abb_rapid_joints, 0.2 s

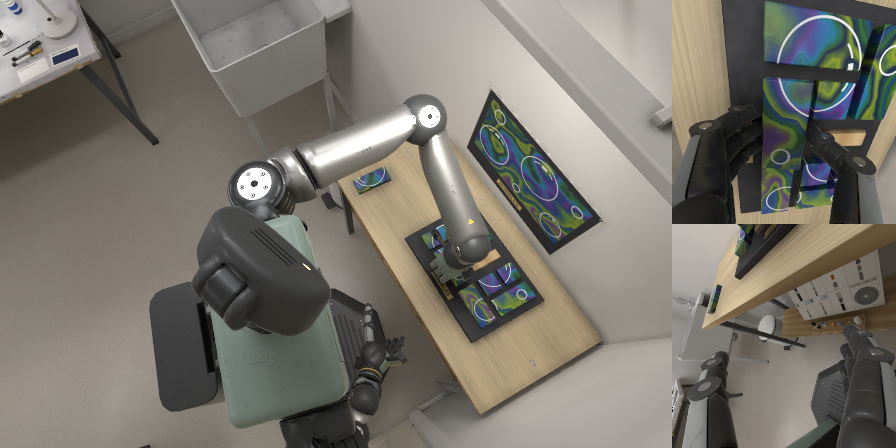R joints -47 16 -10 123 -37 -17 132, 240 -19 -2, 44 72 -53, 33 -68 -66, 126, tips 0 -75 145, 23 74 147, 0 74 147, -23 74 147. L joints 92 15 -119 103 -66 -12 10, 479 83 55, 13 9 -99, 96 22 15, 46, tips 0 33 145, 23 -31 147, 0 -31 147, -23 -31 147. Torso joints 838. Base. Camera 184 -127 1221, 1 34 -94, 96 -27 -9
T_ROB_R: MoveAbsJ [-47.3,15.7,-9.8,122.5,-37.1,-17.0,131.8], vmax, fine, tool0;
T_ROB_R: g_MoveTo 126.1;
T_ROB_R: Set_thumb [0.0,-75.3,145.1];
T_ROB_R: Set_index [23.0,73.6,146.7];
T_ROB_R: Set_middle [0.0,73.6,146.7];
T_ROB_R: Set_ring [-23.0,73.6,146.7];
T_ROB_L: MoveAbsJ [91.9,15.1,-119.2,102.6,-66.4,-12.4,9.7], vmax, fine, tool0;
T_ROB_L: g_MoveTo 46.2;
T_ROB_L: Set_thumb [0.0,32.7,145.0];
T_ROB_L: Set_index [23.0,-31.2,146.8];
T_ROB_L: Set_middle [0.0,-31.2,146.7];
T_ROB_L: Set_ring [-23.0,-31.2,146.8];
Set_torso [837.6];
Set_base [0.0,0.0,0.0];

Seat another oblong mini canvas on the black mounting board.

T_ROB_L: MoveAbsJ [90.8,14.9,-119.7,101.7,-65.6,-13.1,9.1], vmax, fine, tool0;
T_ROB_L: g_MoveTo 47.5;
T_ROB_L: Set_thumb [0.0,33.4,145.0];
T_ROB_L: Set_index [23.0,-31.8,146.8];
T_ROB_L: Set_middle [0.0,-31.9,146.7];
T_ROB_L: Set_ring [-23.0,-31.9,146.7];
Set_base [0.1,0.0,0.0];
